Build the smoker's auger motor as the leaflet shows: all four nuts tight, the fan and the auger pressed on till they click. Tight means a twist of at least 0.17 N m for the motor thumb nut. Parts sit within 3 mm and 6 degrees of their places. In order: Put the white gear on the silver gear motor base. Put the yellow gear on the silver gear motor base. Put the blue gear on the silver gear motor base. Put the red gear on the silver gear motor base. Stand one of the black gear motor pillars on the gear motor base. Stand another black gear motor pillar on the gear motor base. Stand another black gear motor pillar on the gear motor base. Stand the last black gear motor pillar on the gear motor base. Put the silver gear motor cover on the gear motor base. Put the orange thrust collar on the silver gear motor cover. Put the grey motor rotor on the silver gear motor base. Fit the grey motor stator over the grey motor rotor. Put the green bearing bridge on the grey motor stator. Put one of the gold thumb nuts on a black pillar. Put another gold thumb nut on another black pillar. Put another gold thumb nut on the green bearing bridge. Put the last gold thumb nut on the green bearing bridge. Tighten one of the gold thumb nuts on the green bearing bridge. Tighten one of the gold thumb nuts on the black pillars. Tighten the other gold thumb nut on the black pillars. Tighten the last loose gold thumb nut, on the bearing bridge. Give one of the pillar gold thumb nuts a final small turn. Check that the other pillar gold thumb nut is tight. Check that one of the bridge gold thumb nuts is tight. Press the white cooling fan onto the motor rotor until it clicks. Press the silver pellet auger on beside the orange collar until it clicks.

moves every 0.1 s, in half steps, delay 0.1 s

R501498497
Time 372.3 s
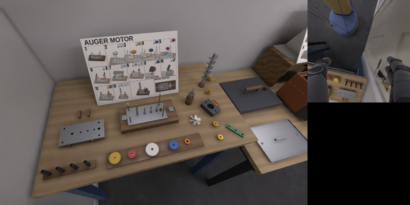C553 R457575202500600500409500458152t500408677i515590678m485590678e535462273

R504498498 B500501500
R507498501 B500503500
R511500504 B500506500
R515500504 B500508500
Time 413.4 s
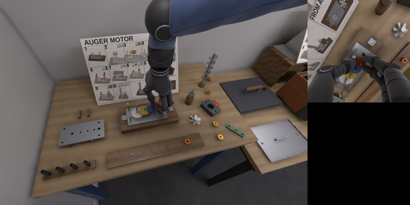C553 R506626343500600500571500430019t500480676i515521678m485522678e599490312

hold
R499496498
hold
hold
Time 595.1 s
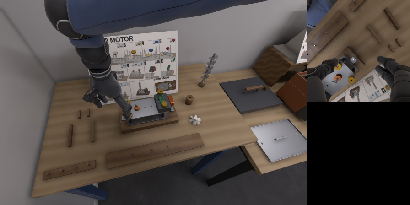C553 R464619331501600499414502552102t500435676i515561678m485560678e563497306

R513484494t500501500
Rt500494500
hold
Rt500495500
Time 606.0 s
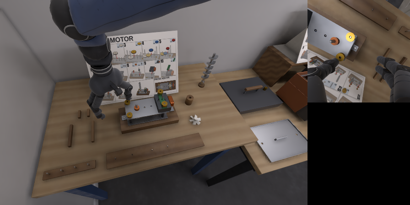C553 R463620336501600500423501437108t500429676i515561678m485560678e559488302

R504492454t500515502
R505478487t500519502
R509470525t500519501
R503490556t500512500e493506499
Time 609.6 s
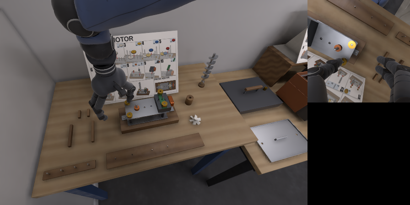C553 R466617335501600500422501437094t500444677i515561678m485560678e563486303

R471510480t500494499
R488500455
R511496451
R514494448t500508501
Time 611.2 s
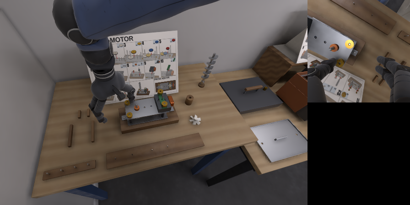C553 R466620331501600501422501437112t500426675i515561678m485560678e561487303

R511470524t500517501
R505490555t500511501
R492518561t500499500
R478522523t500495500e462530493
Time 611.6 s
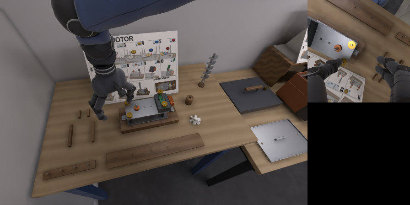C553 R466617334501600500422501437094t500444676i515561678m485560678e563486303

R471510480t500494500e467514491
R488498455e492500497
R511494451e516498506
R514496448t500509501e519500507
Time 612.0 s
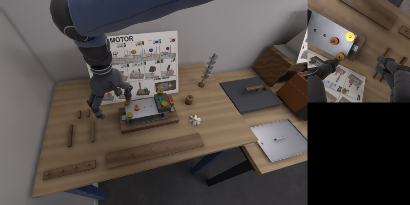C553 R463621336501600500422501437108t500430676i515561678m485560678e558488302

R505494452t500514502e508502503
R504482485t500517502e507496501
R512470521t500517501
R513474525t500511500
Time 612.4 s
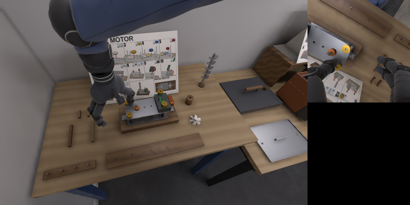C553 R466619329501600501422501437102t500436677i515561678m485560678e562486303

R509488509t500501500
Rt500495500
Rt500493500
hold
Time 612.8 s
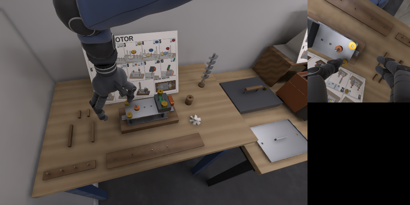C553 R467616332501600500422500437095t500443677i515561678m485560678e564484303

hold
R493516527
R484530551
R474526525
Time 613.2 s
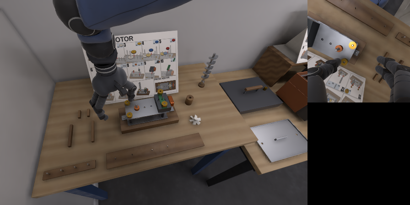C553 R467617335501600500422501437099t500438677i515561678m485560678e563486303

R470508483
R489498457
R511494451e515494504
R515496447t500509501e515494504
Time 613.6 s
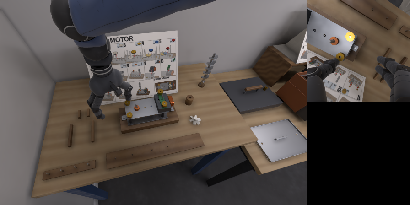C553 R463621336501600500422501437108t500430676i515561678m485560678e559489302

R505492452t500515501
R505480487t500518502
R510470526t500516501
R506490557t500510500
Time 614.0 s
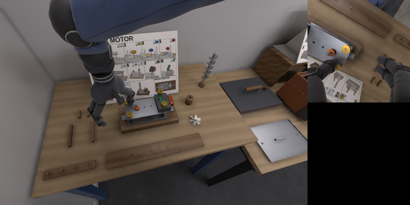C553 R466619329501600501422501437101t500437676i515561678m485560678e562486303

R492518561t500499500
R478524523t500494500
R471508480t500493500e467512491
R488498455
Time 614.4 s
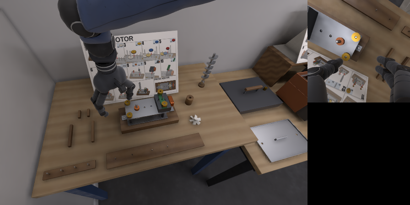C553 R465621339501600499422500437096t500442677i515561678m485560678e559490303

R510494449
R514496448t500508501
R505494454t500514502
R505482487t500517502
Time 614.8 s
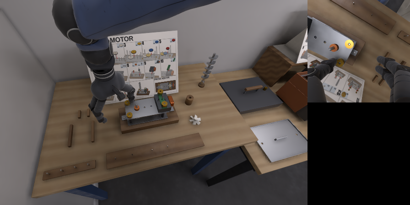C553 R465620331501600501422501437112t500426675i515561678m485560678e562487303

R512472525t500516501
R505490555t500510500e496506500
R492518559t500499500e472528497
R477522522t500495500e462528493
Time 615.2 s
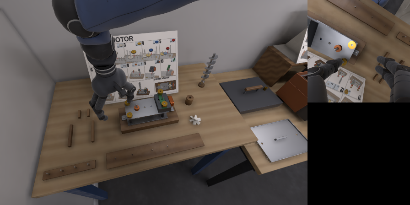C553 R467617335501600500422501437094t500444677i515561678m485560678e563486303

R472508482t500494500
R489498457
R511496451
R514498448t500508501
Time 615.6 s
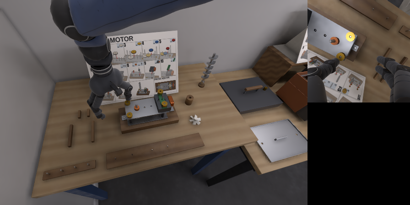C553 R463621336501600500422501437107t500431676i515561678m485560678e559488302

R505494452t500513501
R506482484t500517502
R512472525t500516501
R505490555
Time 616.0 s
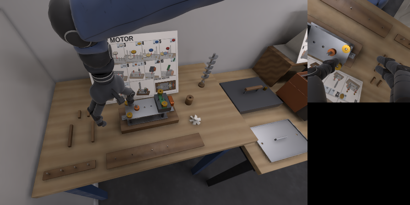C553 R466619329501600501422501437101t500436676i515561678m485560678e562486303

R492518559t500499500
R478522523t500495500e462528493
R472508482t500494500e469510490
R488498455
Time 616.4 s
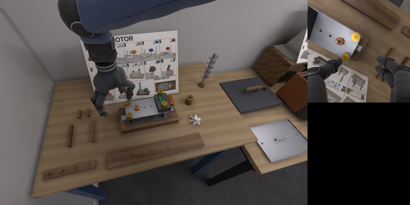C553 R465621339501600499422500437096t500441677i515561678m485560678e559489303

R510496449
R515498447t500508501
R505494454t500514501
R505482487t500517502
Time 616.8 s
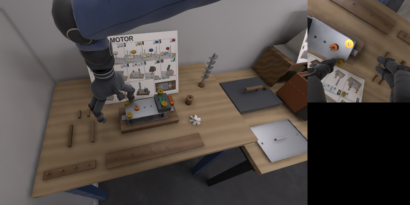C553 R465620331501600501422501437112t500426675i515561678m485560678e561487303

R511472524t500517501
R507492554t500507500
R493518558t500498500e472526497
R478522523t500495500
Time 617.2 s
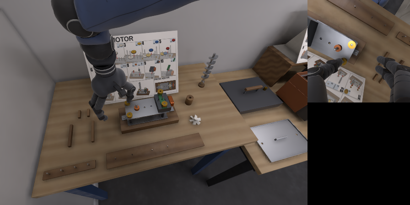C553 R466617335501600500422501437094t500444677i515561678m485560678e563487303

R471508480t500495500
R489500457
R511496451
R515498447t500507501
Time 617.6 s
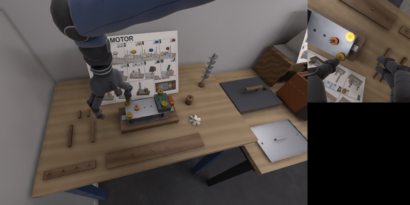C553 R463621336501600500422501437106t500431676i515561678m485560678e559489302

R508498450t500513502
R509486485t500516502
R513476525t500514501
R506490557
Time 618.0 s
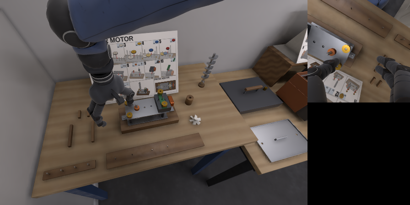C553 R466619329501600501422502437101t500437677i515561678m485560678e562487303

R492516559t500499500e472528497
R475522522t500495500e459528492
R471508480e470514492
R491498456
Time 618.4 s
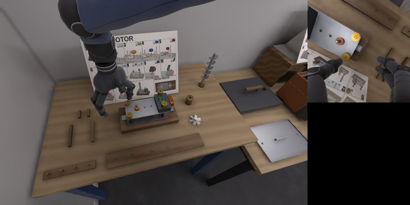C553 R464621339501600499422500437097t500441677i515561678m485560678e559489302

R513496450t500501500
R517498446t500507500
R506498451t500513501
R507486486t500516502
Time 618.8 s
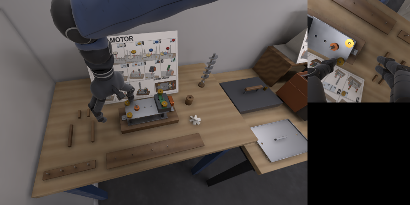C553 R465620331501600501423502436111t500427675i515561678m485560678e561487303

R513474525t500514501
R508490556
R492518559t500499500e472526497
R475522522t500495500
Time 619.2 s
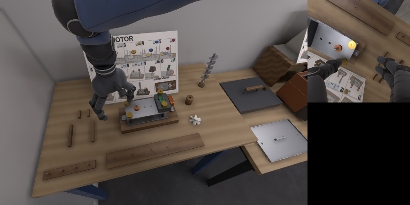C553 R467617335501600500422501437094t500443677i515561678m485560678e563487303

R471508480
R491498456
R513496450t500501500
R517498446t500507501
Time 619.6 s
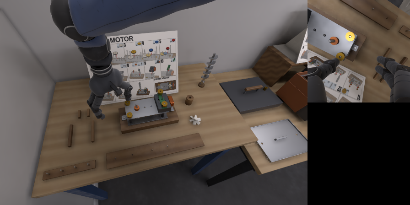C553 R463621336501600501423501437106t500432676i515561678m485560678e559489302

R506498451t500513502
R505482482t500515502
R510464513t500513501
R511468519t500505500
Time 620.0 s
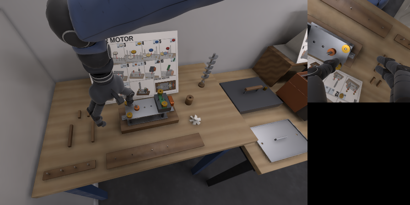C553 R466619328501600501422502437100t500438677i515561678m485560678e562487303

R507486506t500498500
Rt500496500
Rt500496500
R498492496
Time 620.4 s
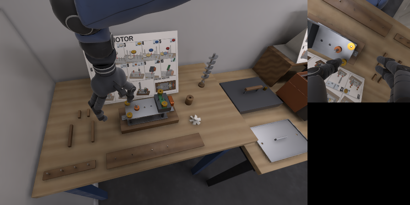C553 R467615331501600500422500437097t500440677i515561678m485560678e565485303

R499476498e496490495
R504458500500498500500e501476493
R527446505500482500500e522462495
R551444512500464500500e543454498
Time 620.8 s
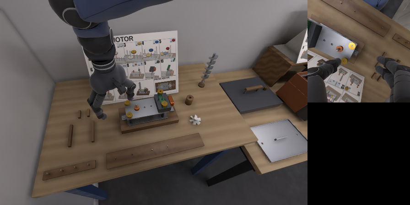C553 R467611332501600500422501437099t500439677i515561678m485560678e565481302

R577462520500450500500e561458503
R592484524500440500500e574480513
R598496528500436500500e583500519
R596502529499436498500e584512521
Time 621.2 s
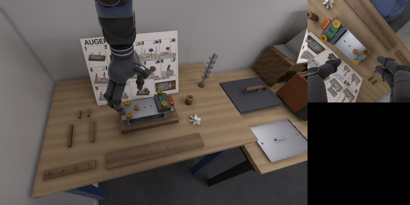C553 R483603336500600501449501414099t500438677i515561678m485560678e580472303

R591510527499438498500e579518519
R582520520500444500500e568530520
R549532511502466499500e547546521
R517538499e513550518
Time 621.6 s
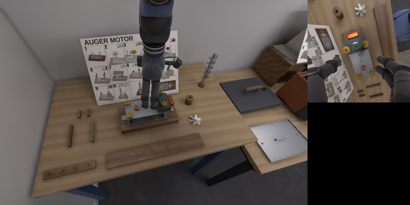C553 R503606342500600500493500400099t500438677i515561678m485560678e598475307

R500528476e500532511
R504510461e508508503
R523498463500500500500
R540496477
